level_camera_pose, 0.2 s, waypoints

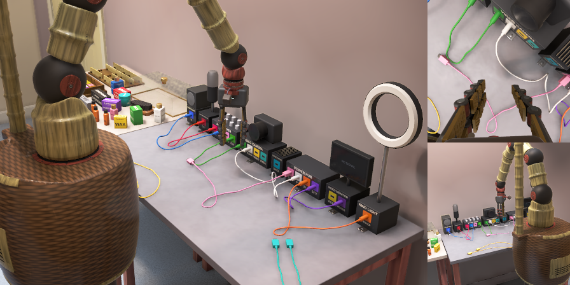R 63 758 1635, 0 100 -1, 97 -1 -23, 50. Base. Camera 1697, 0 43 90, 100 0 0
R516690659500600499597499477050 B500500500

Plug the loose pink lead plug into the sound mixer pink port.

R504690667500600500600500504050
